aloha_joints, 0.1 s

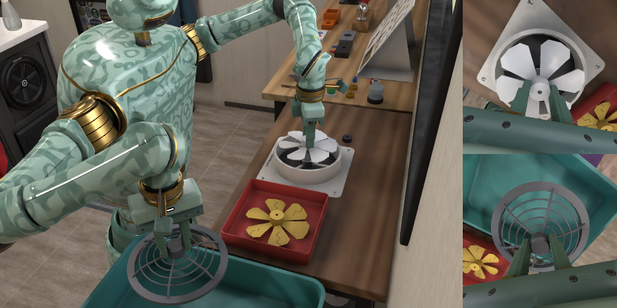R joints 123 83 -87 118 -131 139 -151, 401 -411 152, 1 0 -100, -72 -70 0, 31. L joints 127 21 -111 96 138 -91 121, 515 76 87, 0 0 -100, 43 -90 1, 30. Torso joints 222. Base. Camera 725 -830 714, -35 73 -58, 92 39 -7
[2.223, 0.368, -1.939, 1.671, 2.416, -1.590, 2.105, 0.27, 2.154, 1.454, -1.524, 2.052, -2.280, 2.427, -2.638, 0.28, 0.222, 0.000, 0.000, 0.000]

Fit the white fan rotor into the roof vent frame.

[2.218, 0.370, -1.941, 1.675, 2.407, -1.584, 2.105, 0.01, 2.154, 1.453, -1.524, 2.052, -2.280, 2.428, -2.638, 0.00, 0.222, 0.000, 0.000, 0.000]
